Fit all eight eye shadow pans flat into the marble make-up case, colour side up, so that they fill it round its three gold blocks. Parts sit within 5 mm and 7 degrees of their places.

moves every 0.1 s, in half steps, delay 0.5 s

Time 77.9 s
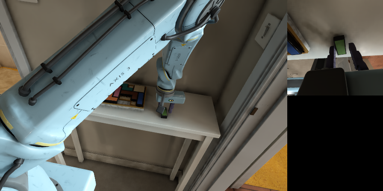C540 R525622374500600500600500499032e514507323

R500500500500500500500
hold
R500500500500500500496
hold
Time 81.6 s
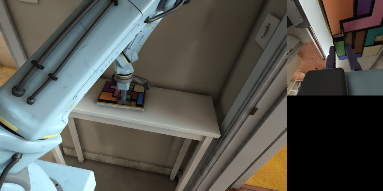C540 R487613380500600500510500600024e505501327

R499514502
R500514500
R500510500
R500506500
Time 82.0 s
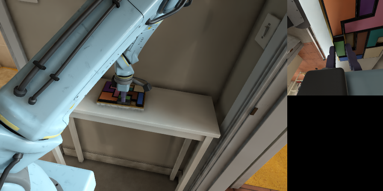C540 R487615379499600500510500600024e506502328

hold
R500502500
hold
hold
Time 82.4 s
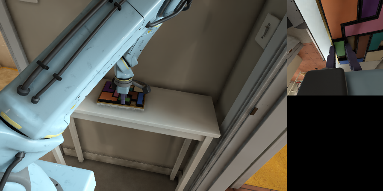C540 R487618380499600500510500600024e506504330

R501500498500500500510
R499500497500500500505
hold
R500500500
hold
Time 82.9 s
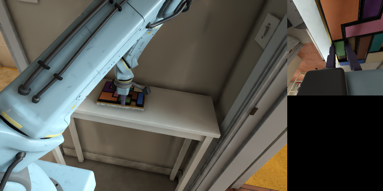C540 R487619379499600500510500600024e506505330

hold
hold
hold
R500494500
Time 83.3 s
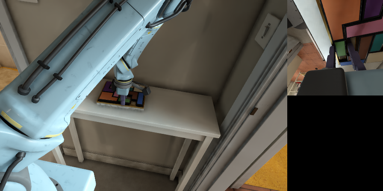C540 R487619379499600500510500600029e506505330

R500484500
R500460500
R500440500500500500540e494468465
R500424500500504500540e491462458
R499420502500512500540
R499426506500532500533
R497438510500554500500
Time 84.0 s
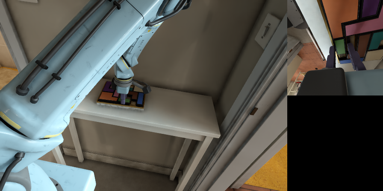C540 R487616379499600500510500600029e506504329

R498464512500572500500
R497484514500584500500
R497496514500586500500
R497498514498582499500e480496516
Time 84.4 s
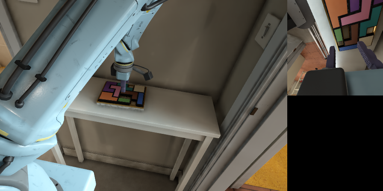C540 R487599379500600501517499599059e503495321

R499498511498568499500
R500500509500550500500
R500500504500526500500
R499500502500510500500
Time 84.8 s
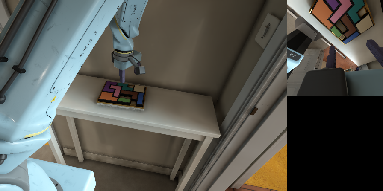C540 R486593382500600501566500575072e496489319

hold
hold
hold
hold
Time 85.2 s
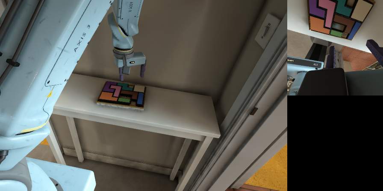C540 R486592384500600500593500538072e492488322

hold
hold
hold
hold
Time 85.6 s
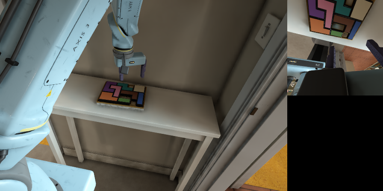C540 R486592384500600500593500536072e492488322

hold
hold
hold
hold
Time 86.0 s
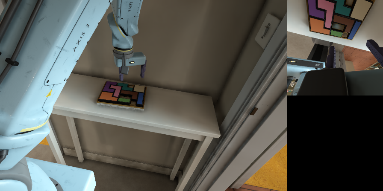C540 R486592384500600500593500536072e492488322

hold
hold
hold
hold
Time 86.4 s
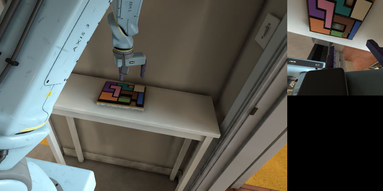C540 R486592384500600500593500536072e492488322

done
